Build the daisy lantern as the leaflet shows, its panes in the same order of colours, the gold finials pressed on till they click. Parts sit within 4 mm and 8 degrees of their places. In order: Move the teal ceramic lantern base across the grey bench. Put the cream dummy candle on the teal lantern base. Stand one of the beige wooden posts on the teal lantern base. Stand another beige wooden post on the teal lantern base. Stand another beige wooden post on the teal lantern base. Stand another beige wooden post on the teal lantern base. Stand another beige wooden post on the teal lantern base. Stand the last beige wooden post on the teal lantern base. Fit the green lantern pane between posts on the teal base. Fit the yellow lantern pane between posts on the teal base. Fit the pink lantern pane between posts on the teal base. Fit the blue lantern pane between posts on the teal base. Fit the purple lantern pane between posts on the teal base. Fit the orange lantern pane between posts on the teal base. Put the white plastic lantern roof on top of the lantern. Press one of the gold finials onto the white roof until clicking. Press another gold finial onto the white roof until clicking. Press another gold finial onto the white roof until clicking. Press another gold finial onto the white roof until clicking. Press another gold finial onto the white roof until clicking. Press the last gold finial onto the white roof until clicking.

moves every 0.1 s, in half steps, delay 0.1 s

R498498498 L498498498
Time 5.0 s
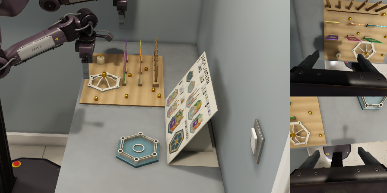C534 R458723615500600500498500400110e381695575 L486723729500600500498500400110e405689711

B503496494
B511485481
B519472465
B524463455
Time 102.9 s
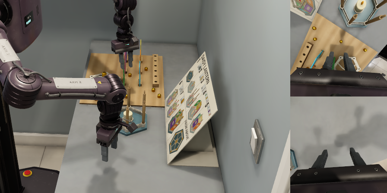C534 R485760536499600500464500407064e426668498 L495743659507599493409504459028e453650723

L490502557507534505500
L490504557508534503500
L488508557508536503500e486490510
L490516555508534503500
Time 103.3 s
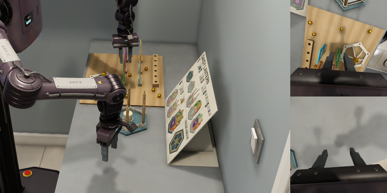C534 R485760536499600500464500407064e426668498 L493744672503600497401502484028e447648727

L493532548506524503500
L493550535504514503500
L495562520
L497564506
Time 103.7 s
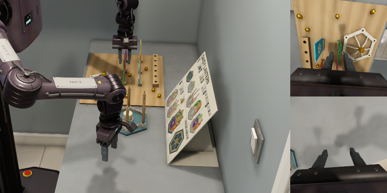C534 R485760536499600500464500407064e427667498 L492753681500600500400500500028e445649728

L498554500
L498540498
L496530499
L496520499
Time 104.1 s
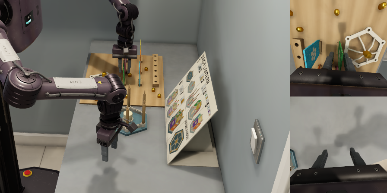C534 R485760536499600500464500407064e426667498 L492765682500600500400500500028e448653726

L498508500
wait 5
L498498498
hold
hold
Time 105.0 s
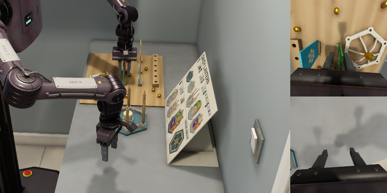C534 R485760536499600500464500407064e426667498 L492766682500600500400500500028e448654726

L496498497500500500472
hold
L498498500
hold
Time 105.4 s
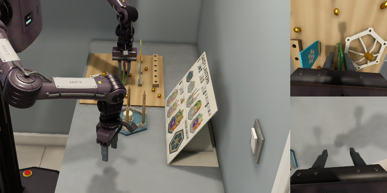C534 R485760536499600500464500407064e427667498 L492766681500600500400500500025e449654725

hold
hold
hold
L498480500
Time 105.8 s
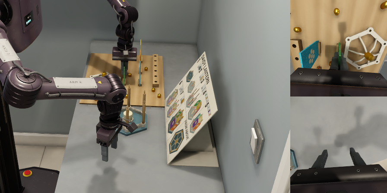C534 R485760536499600500464500407064e427667498 L492766681500600500400500500002e449654725

L498452498
L500438482500494500500
L508442459500484500500e522486485
L512452443502476500500e538486473
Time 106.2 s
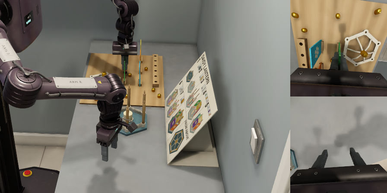C534 R485760536499600500464500407064e427667498 L492756679500600499400500497002e447652727

L515460437502470500500e543494466
L515466433500466500500
L515468435500466500500
L515466435500466500500
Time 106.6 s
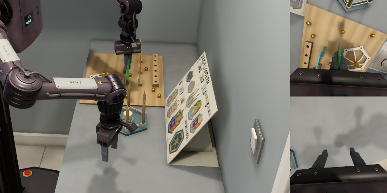C534 R485760535499600500464500407064e427668498 L496748665500600500404500474002e455650721

L515466435500466500500
L515468435500466500500e541486453
L513468435500464500500e544474445
L515466435500464500500e542464443
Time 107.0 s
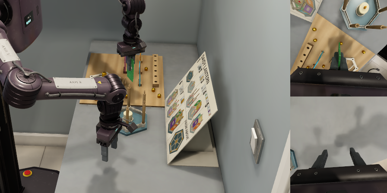C534 R485760536499600500464500407064e426668498 L500740649500600500416500447002e465647709

L515466435500466500500e538460441
L515466435500466500500e535458438
L515468437498466500500e529462433
L512470439498466500500e523462438
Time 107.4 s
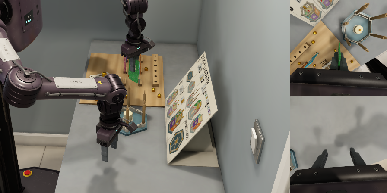C534 R485760535499600500464500407064e426667498 L503734636500600500430500429002e471640699

L512472443500468500500e518468440
L513480451500476500500e516476444
L507496467500482500500e512490457
L503506480
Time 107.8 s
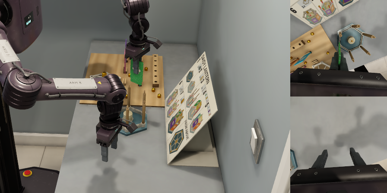C534 R485760535499600500464500407064e426668498 L507729625500600500446500416002e475633687

L499512494
L498510502500498500500
hold
hold
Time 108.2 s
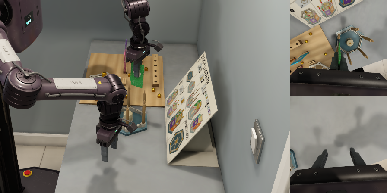C534 R485760535499600500464500407064e426667498 L507732623500600500450500414002e476633684

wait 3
L499500504
hold
hold
L498500502
L498510502498500498500
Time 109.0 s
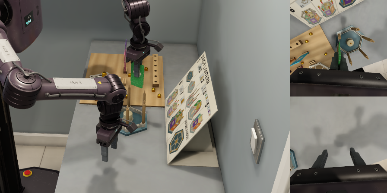C534 R485760535499600500464500407064e426667498 L507732623500600500449500414002e476634684

L498520502
L497530504
L500538502
L500538502
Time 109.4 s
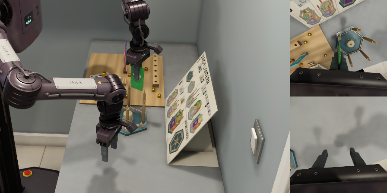C534 R485760535499600500464500407064e426667498 L507736623500600500449500414002e476636684

L498536502
L498544500
L496554501e506526483
L498556502
